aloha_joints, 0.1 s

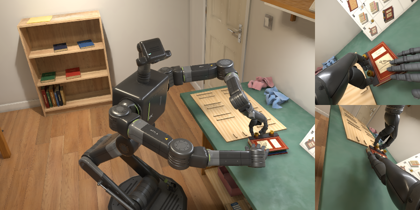R joints 91 13 -91 46 135 -64 -78, 613 14 -6, -1 23 -97, -10 97 23, 30, tips 55 104 74, 27 144 97, 4 154 102, -18 145 97, -40 123 85. L joints 105 33 -97 97 58 -93 102, 588 175 62, 1 -1 -100, -79 -61 0, 28, tips 15 -25 124, 24 -68 125, 6 -68 125, -10 -41 66, -22 -39 60. Torso joints 180. Base. Camera 758 -1066 955, -44 74 -51, 88 48 -6
[1.841, 0.581, -1.689, 1.698, 1.013, -1.620, 1.775, 0.29, 0.015, -0.025, 0.124, 0.024, -0.068, 0.125, 0.006, -0.068, 0.125, -0.010, -0.041, 0.066, -0.022, -0.039, 0.060, 1.589, 0.229, -1.584, 0.801, 2.361, -1.111, -1.366, 0.31, 0.055, 0.104, 0.074, 0.027, 0.144, 0.097, 0.004, 0.154, 0.102, -0.018, 0.145, 0.097, -0.040, 0.123, 0.085, 0.180, 0.000, 0.000, 0.000]

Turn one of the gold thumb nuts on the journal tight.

[1.841, 0.430, -1.700, 1.503, 1.128, -1.853, 2.119, 0.29, 0.015, -0.024, 0.124, 0.024, -0.068, 0.125, 0.006, -0.068, 0.125, -0.010, -0.041, 0.066, -0.021, -0.039, 0.059, 1.598, 0.211, -1.618, 0.788, 2.331, -1.117, -1.341, 0.15, 0.056, 0.104, 0.075, 0.027, 0.144, 0.096, 0.004, 0.130, 0.122, -0.018, 0.145, 0.097, -0.040, 0.123, 0.085, 0.180, 0.000, 0.000, 0.000]
